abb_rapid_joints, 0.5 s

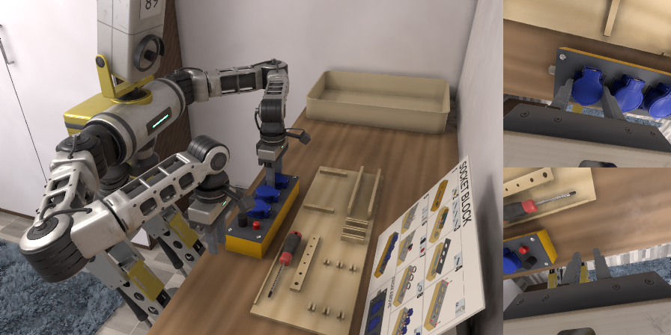R joints 90 62 -76 121 -82 102 64, 365 -242 132, 0 0 -100, -7 -100 0, 24. L joints 91 38 -89 116 -90 91 -105, 381 112 73, 2 0 -100, -5 -100 0, 50. Torso joints 317. Base. Camera 675 -836 707, -31 80 -51, 94 34 -4
T_ROB_R: MoveAbsJ [90.0,61.9,-75.5,121.0,-82.3,102.4,63.7], vmax, fine, tool0;
T_ROB_R: g_MoveTo 23.8;
T_ROB_L: MoveAbsJ [91.4,37.9,-89.5,115.9,-89.8,90.7,-105.1], vmax, fine, tool0;
T_ROB_L: g_MoveTo 49.7;
Set_torso [317.4];
Set_base [0.0,0.0,0.0];

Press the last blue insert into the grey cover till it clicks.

T_ROB_R: MoveAbsJ [89.9,61.9,-75.6,121.0,-82.5,102.3,63.7], vmax, fine, tool0;
T_ROB_L: MoveAbsJ [91.2,37.9,-89.5,115.8,-89.9,90.6,-105.3], vmax, fine, tool0;
T_ROB_L: g_MoveTo 64.7;
Set_base [-0.1,0.1,0.0];
